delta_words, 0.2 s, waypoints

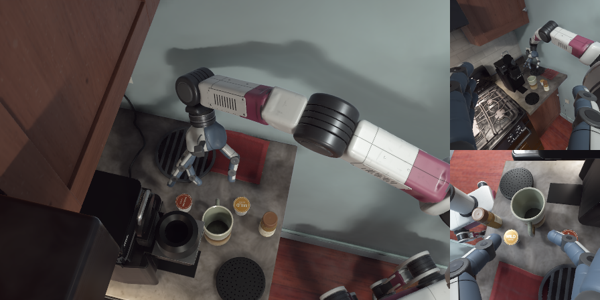R -9 1089 437, 17 77 -62, -98 17 -5, 62, tips 0 -42 145, 23 102 130, 0 38 146, -23 102 130. L 420 701 -94, -62 18 76, 76 36 54, 126, tips 0 76 145, 23 -74 147, 0 -74 147, -23 -74 147. Camera 1272, 1 90 43, 100 -2 0

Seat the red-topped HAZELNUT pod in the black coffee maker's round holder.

R left 44 down 41 near 4 tipnear 2 cw 8 tipleft 6 close 1t500501500i500501499m500500500r500501499 L right 0 tipaway 0
